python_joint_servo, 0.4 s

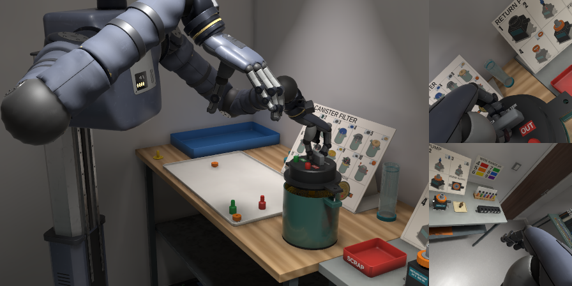R joints 75 68 -43 129 -105 99 -128, 449 -278 1361, 0 0 -100, 100 0 0, 96, tips 15 -12 123, 21 106 124, 4 106 125, -13 107 122, -28 104 102. L joints 32 37 -39 114 13 -106 76, 519 256 1102, -2 0 -100, -77 -63 1, 11, tips 16 -33 124, 24 -59 125, 7 -58 126, -10 -43 56, -22 -42 51. Torso joints 923. Base. Camera 667 -1116 1578, -29 91 -31, 95 31 -1
right.servo_j([1.306, 1.181, -0.748, 2.253, -1.840, 1.723, -2.225])
right.gripper.move(0.096)
right.move_thumb(0.015, -0.012, 0.123)
right.move_index(0.021, 0.106, 0.124)
right.move_middle(0.004, 0.106, 0.125)
right.move_ring(-0.013, 0.107, 0.122)
right.move_little(-0.028, 0.104, 0.102)
left.servo_j([0.558, 0.644, -0.686, 1.988, 0.232, -1.852, 1.323])
left.gripper.move(0.011)
left.move_thumb(0.016, -0.033, 0.124)
left.move_index(0.024, -0.059, 0.125)
left.move_middle(0.007, -0.058, 0.126)
left.move_ring(-0.010, -0.043, 0.056)
left.move_little(-0.022, -0.042, 0.051)
torso.move(0.923)
base.move(0.000, 0.000, 0.000)

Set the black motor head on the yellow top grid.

right.servo_j([1.305, 1.185, -0.746, 2.256, -1.837, 1.722, -2.225])
left.servo_j([0.555, 0.651, -0.703, 1.977, 0.239, -1.831, 1.333])
left.gripper.move(0.000)
left.move_thumb(0.016, -0.054, 0.116)
left.move_index(0.023, -0.051, 0.122)
left.move_middle(0.006, -0.047, 0.121)
left.move_little(-0.021, -0.042, 0.051)
